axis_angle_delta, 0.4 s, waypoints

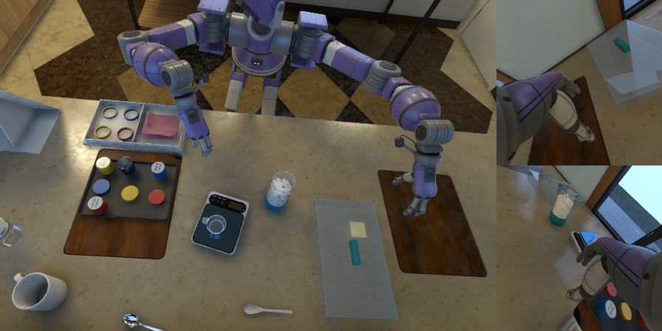R 586 -128 955, 0 0 -100, 82 57 0, 63, tips 15 8 124, 23 86 125, 6 86 125, -10 40 66. L 663 526 950, 0 0 -100, -97 -26 0, 88, tips 15 5 124, 24 -98 126, 7 -98 125, -10 -40 66. Base. Camera 1078 26 1697, -51 1 -86, -14 99 9

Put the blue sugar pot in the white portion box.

right position: 0.1 0.0 0.0; rotation: 0.31 -0.61 0.73 0.1; gripper: 6.3; thumb: 0.0 -0.1 0.0; index: 0.1 0.0 -0.1; middle: 0.0 0.1 0.0; ring: 0.0 0.0 0.0
left position: 0.0 0.0 0.0; gripper: 8.8; thumb: 0.0 0.0 0.0; index: -0.1 0.0 -0.1; ring: 0.0 0.0 0.0
base: 1.5 -0.3 -1.2
